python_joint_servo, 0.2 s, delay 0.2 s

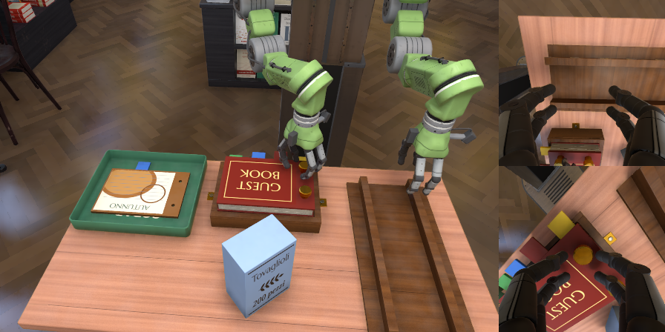R joints -23 -35 74 72 123 145 95, 393 -66 941, 1 0 -100, 63 78 0, 40, tips 19 -28 147, 18 29 146, -18 27 146, -18 -27 146. L joints 1 -34 85 62 64 -152 -116, 435 204 984, 0 -1 -100, 100 4 -1, 79, tips 18 48 146, 18 -48 146, -18 -48 147, -18 48 146. Torso joints 773. Base. Camera 1095 -113 1609, -71 -9 -69, -12 99 0
right.servo_j([-0.400, -0.606, 1.297, 1.256, 2.138, 2.523, 1.652])
right.gripper.move(0.040)
right.move_thumb(0.019, -0.028, 0.147)
right.move_index(0.018, 0.029, 0.146)
right.move_middle(-0.018, 0.027, 0.146)
right.move_ring(-0.018, -0.027, 0.146)
left.servo_j([0.022, -0.587, 1.492, 1.088, 1.115, -2.654, -2.016])
left.gripper.move(0.079)
left.move_thumb(0.018, 0.048, 0.146)
left.move_index(0.018, -0.048, 0.146)
left.move_middle(-0.018, -0.048, 0.147)
left.move_ring(-0.018, 0.048, 0.146)
torso.move(0.773)
base.move(0.000, 0.000, 0.000)

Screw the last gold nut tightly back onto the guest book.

right.servo_j([-0.248, -0.677, 1.448, 1.207, 2.084, 2.592, 1.544])
right.gripper.move(0.073)
right.move_thumb(0.019, -0.048, 0.147)
right.move_index(0.018, 0.047, 0.146)
right.move_middle(-0.018, 0.047, 0.146)
right.move_ring(-0.018, -0.047, 0.146)
left.servo_j([0.021, -0.574, 1.459, 1.108, 1.116, -2.655, -2.015])
left.move_ring(-0.018, 0.049, 0.146)
torso.move(0.777)
